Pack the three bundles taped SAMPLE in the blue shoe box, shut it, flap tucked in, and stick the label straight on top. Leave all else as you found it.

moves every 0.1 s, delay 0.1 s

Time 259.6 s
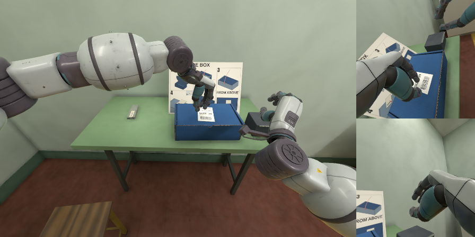C537 R592569362519539590559422522022t522537653i530579654m505579654e658600243 L530578378500600501422501438016t522461654i530424655m506425655e404533321 E502537

L450478508499493500500e467487481
L450481507499493500500
L452485507499494500500
L461490506499495501500
L472494505500496501500
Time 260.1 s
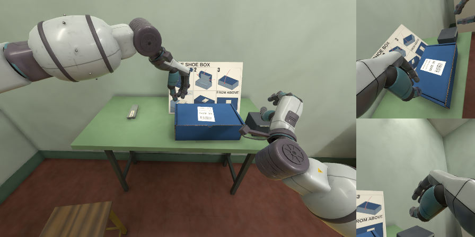C537 R592569362518539590559422522022t522537653i530579654m505579654e658600243 L506568382501600500430501429015t522460654i530424655m506425655e388529311 E502537

L486498502
hold
hold
hold
Rt500498500i500502500m500503500 Lm500499500
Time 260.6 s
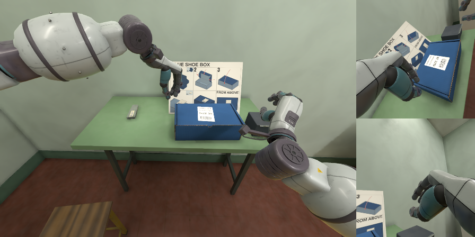C537 R592569362519539590559422522022t522537653i530579654m505579654e658600243 L500567383500600500431500427015t522460654i530424655m506425655e383529308 E502537

Rt500494500i500506500m500506500 Lt500504500i500496500m500495500
Rt500491500i500509500m500509500 Lt500507500i500493500m500492500
Rt500489500i500511500m500511500 Lt500510500i500490500m500490500
Rt500488500i500511500m500511500 Lt500511500i500489500m500489500
Rt500488500i500511500m500511500 Lt500512500i500489500m500489500
Lt500512500i500488500m500489500
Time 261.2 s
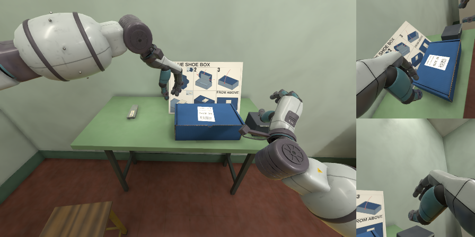C537 R592569362519539590559422522046t521525653i530591654m505592654e658600243 L500567383500600500431500427035t522469654i530414655m506414655e383529308 E502537

Lt500511500i500490500m500490500
hold
hold
hold
hold
